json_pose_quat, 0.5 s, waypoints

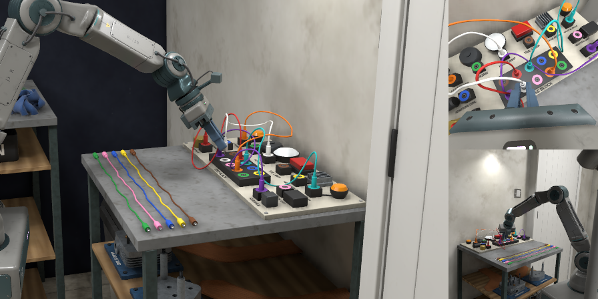R 648 153 74, 56 -16 -81, -26 -96 1, 11. Base. Camera 314 -1588 606, 18 94 -29, 98 -19 2
{"arm": {"position": [0.648, 0.153, 0.074], "rotation": [0.046, 0.943, -0.125, 0.304], "gripper": 0.011}, "base": [0.000, 0.000, 0.000]}

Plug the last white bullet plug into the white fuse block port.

{"arm": {"position": [0.647, 0.151, 0.061], "rotation": [0.041, 0.944, -0.127, 0.302], "gripper": 0.000}}
